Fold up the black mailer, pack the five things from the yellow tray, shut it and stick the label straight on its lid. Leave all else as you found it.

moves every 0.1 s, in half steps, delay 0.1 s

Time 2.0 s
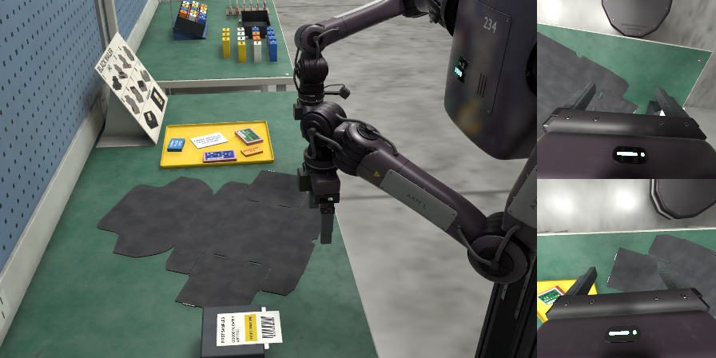C531 R525672582500600500513500401110e592577597 L524659473500600500513500401110e594635421

B502443511
B502443511
B502444511
B502446511
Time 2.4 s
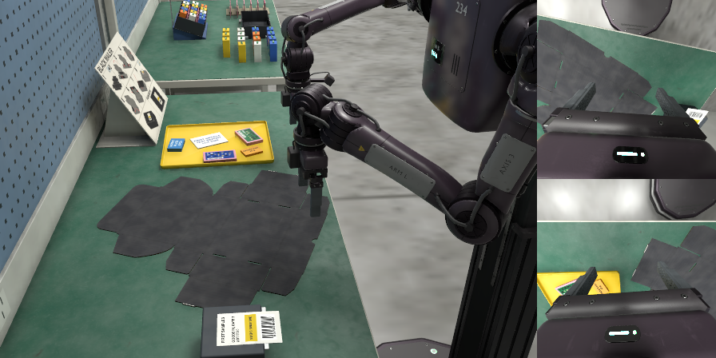C531 R517672604500600500516500401110e584576622 L520659495500600500516500401110e592635446

B502448510
B501450510
B501452510
B502454509
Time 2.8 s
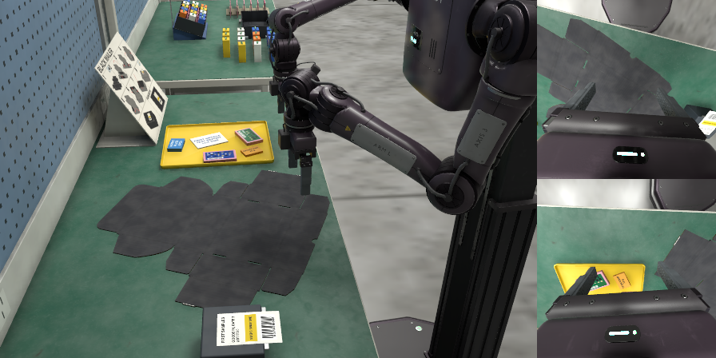C531 R509672623500600500519500402110e575577644 L515659515500600500519500402110e589635468

B502457508
B501461508
B501464507
B501468506
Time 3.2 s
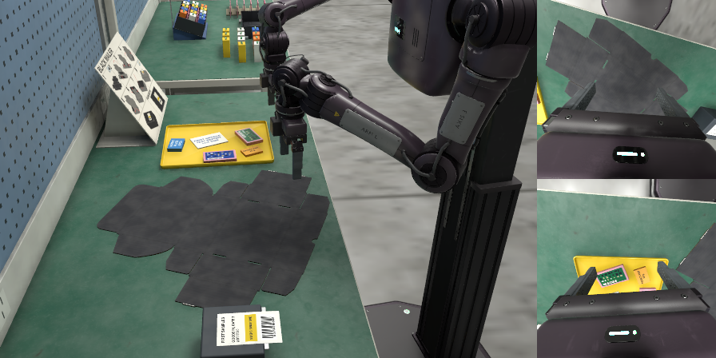C531 R502673639500600500522500402110e567576662 L511659531500600500522500402110e586635486

B501472505
B500476505
B500481504
B500485503
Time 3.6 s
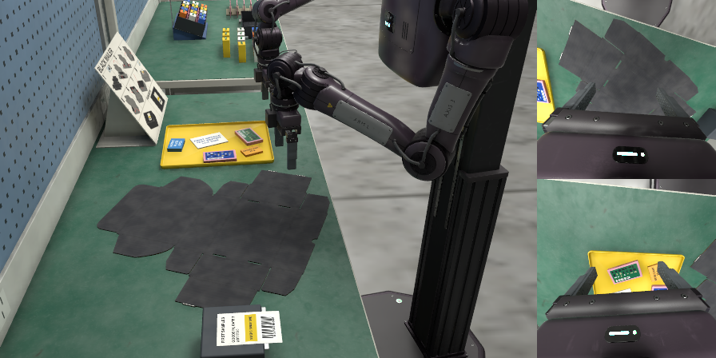C531 R498673649500600500523500403110e562577674 L508659541500600500524500403110e584635499

B501489502
B500494501
hold
R504496498
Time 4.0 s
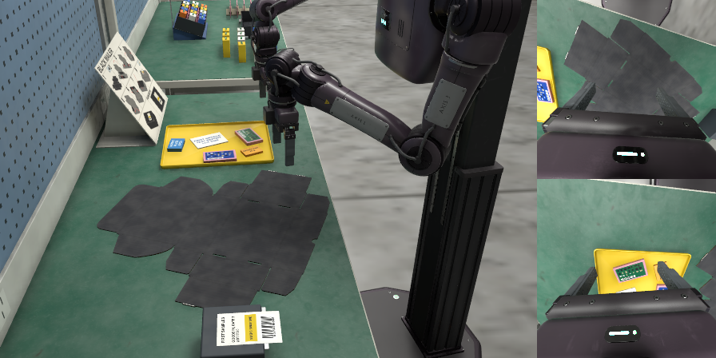C531 R496673653500600500524500403110e560577678 L507659544500600500524500403110e583635503

hold
hold
hold
hold
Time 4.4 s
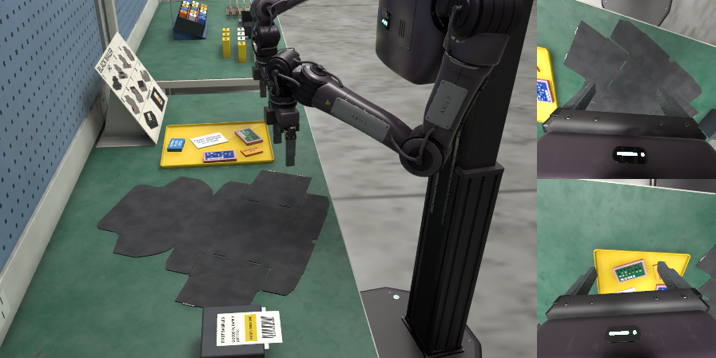C531 R497672652500600500524500403110e560577678 L508658544500600500524500403110e583635503

hold
hold
R502508474507478510460 L484506475491522511460
R497518450513456521460 L463512454483542523460
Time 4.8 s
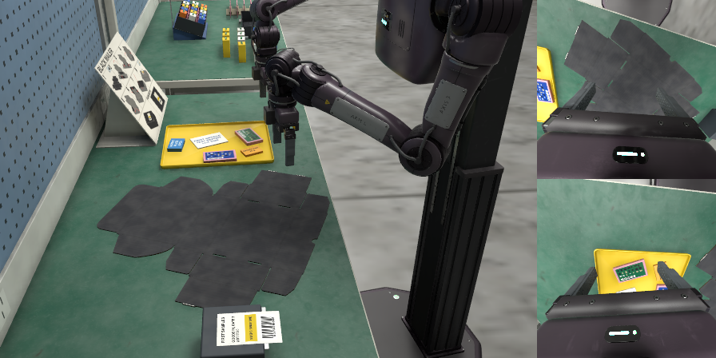C531 R496673652499600501526501403110e560577678 L507659544499600499522499402110e582635503

R496516440515448521460 L459512447478548527460
R494508439515450519500 L463508452478548525500
R493502447513456515460 L470506460479542519500
R495498458511462509460e472496494 L476504466481534515460
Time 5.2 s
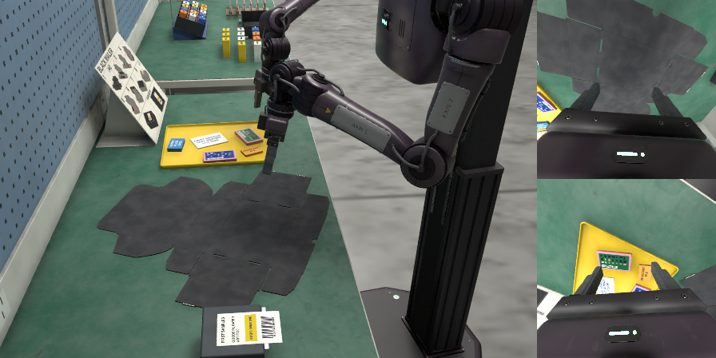C531 R495676639483598509559517421080e558574678 L498661533478597487487483402088e581635491

R495496460512464507460 L478504469483532515460
R493492449514458505460 L476504464479538517460
R494486439516450503460 L473504456473544516460
R490480433516446499470 L471502452471546516460
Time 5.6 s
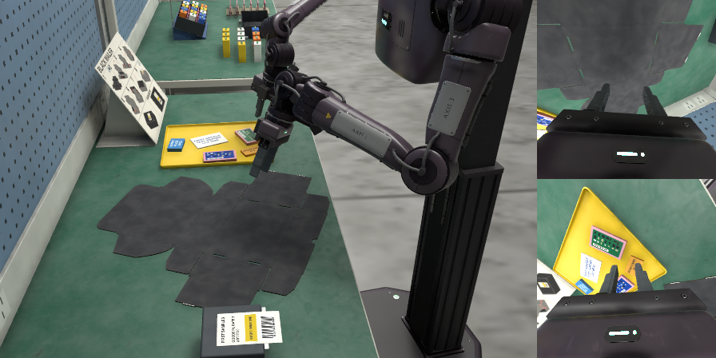C531 R493675629475596512580527446023e555580677 L492662525461590480463465414052e578632478

R490478433516446497500 L471502452469546516460
R488476439514450495500e460552465 L475500458469542512469
R491476447511456491500e444526468 L478498463473538510500
R493476455509460491500e433496476 L482498467475534508500
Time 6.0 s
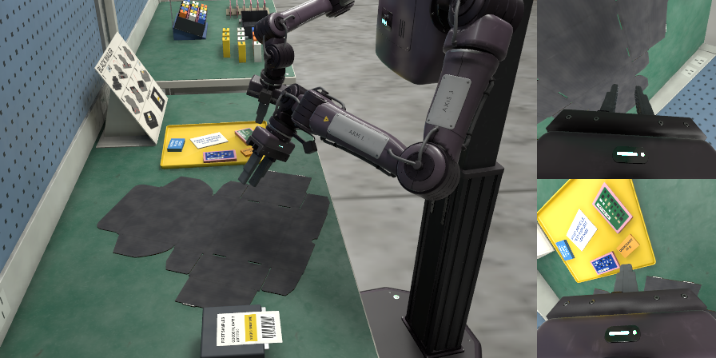C531 R490670615473596512595528485000e550595670 L485663516445580475443442441029e572623460

R495478460507464490500e429470483 L486498469476530504500
R494476464507468490500e429458483 L490498471478528505500
R494476466505468490500e435454480 L490498471478526505500
R494474464505464490500e441452480 L488498465474528502500
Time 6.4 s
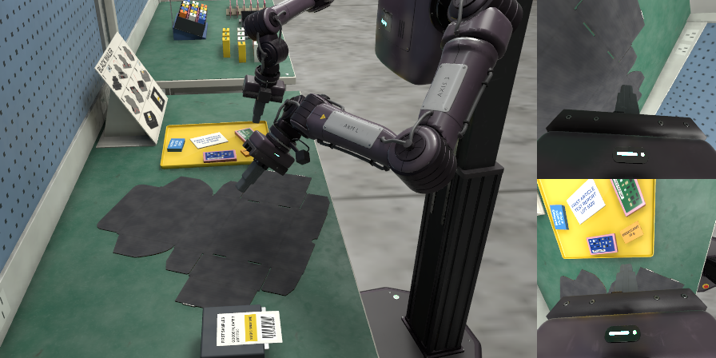C531 R488666606477597510597521513000e535590665 L482663509435572475435431468000e565610449

R495472460505460488500e442454474 L488496463470530500500
R493468455503458486500e442454468 L489494459468532498500
R491466453501452484500e446454464 L489496453462536496500
R491464453501446482500e452460465 L491494447458540493500
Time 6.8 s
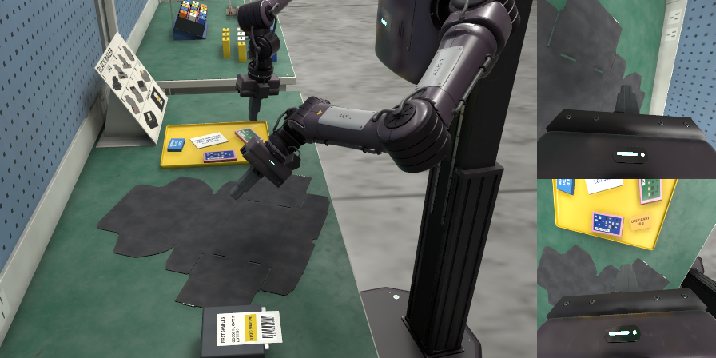C531 R486660597484599507589511544000e522579660 L478662500429566475431427502000e558595442

R491466453499446484500e458466463 L493492445459540487500
R493470457499446486500e464468466 L499492446461538481500
R492476463499444486500e466460466 L505490448461536475500
R494486470497444488500e472454470 L509488448464534472500
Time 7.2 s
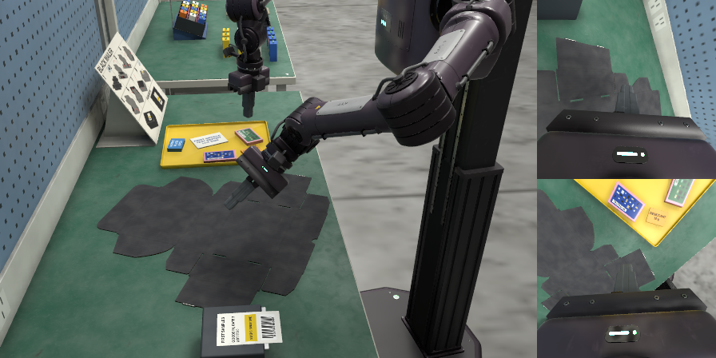C531 R484653587495600503563501577000e513570653 L477661488429567476431443545000e556581436

R495500478496444494500e478458475 L511488451468534466500
R499508488498452496500e483468481 L517488455472534460500
R500506496498476498500 L521486457477534458500
R502502500500494500500 L527486462483534457500
